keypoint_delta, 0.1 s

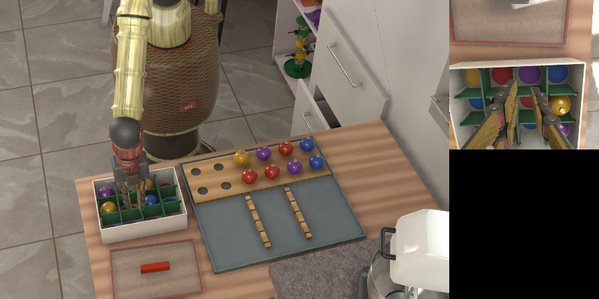R -210 1443 1146, 0 100 0, -97 0 -25, 20. Base. Camera 1557, 2 73 68, 100 -3 0

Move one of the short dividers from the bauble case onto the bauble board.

R516521502500500500500500500 B500500500
